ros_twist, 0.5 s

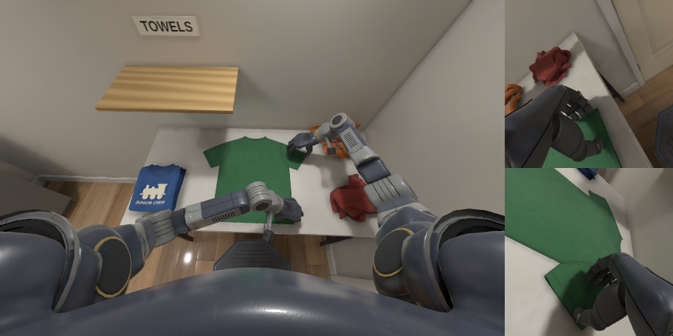R 560 -221 25, 0 0 -100, 18 98 0, 50, tips 15 15 124, 21 79 125, 4 79 125, -12 80 122, -27 82 109. L 256 -132 26, 0 0 -100, 1 100 0, 44, tips 15 -17 124, 21 -76 125, 4 -77 125, -12 -77 122, -27 -79 109. Base. Head 0 60. Camera 100 -1 695, 50 0 -87, 0 -100 0

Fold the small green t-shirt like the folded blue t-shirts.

right_twist: {linear: {x: 0.000, y: 0.001, z: -0.009}, angular: {x: 0.00, y: 0.00, z: 0.00}}
right_gripper: {position: 0.050}
right_thumb: {thumb_x: 0.000, thumb_y: 0.000, thumb_z: 0.000}
right_index: {index_x: 0.000, index_y: 0.000, index_z: 0.000}
right_middle: {middle_x: 0.000, middle_y: 0.000, middle_z: 0.000}
right_ring: {ring_x: 0.000, ring_y: 0.000, ring_z: 0.000}
right_little: {little_x: 0.000, little_y: 0.000, little_z: 0.000}
left_twist: {linear: {x: 0.000, y: 0.000, z: -0.009}, angular: {x: 0.00, y: 0.00, z: 0.00}}
left_gripper: {position: 0.044}
left_thumb: {thumb_x: 0.000, thumb_y: 0.000, thumb_z: 0.000}
left_index: {index_x: 0.000, index_y: 0.000, index_z: 0.000}
left_middle: {middle_x: 0.000, middle_y: 0.000, middle_z: 0.000}
left_ring: {ring_x: 0.000, ring_y: 0.000, ring_z: 0.000}
left_little: {little_x: 0.000, little_y: 0.000, little_z: 0.000}
cmd_vel: {linear: {x: 0.000, y: 0.000}, angular: {z: 0.000}}
head: {pan: 0.00, tilt: 0.00}
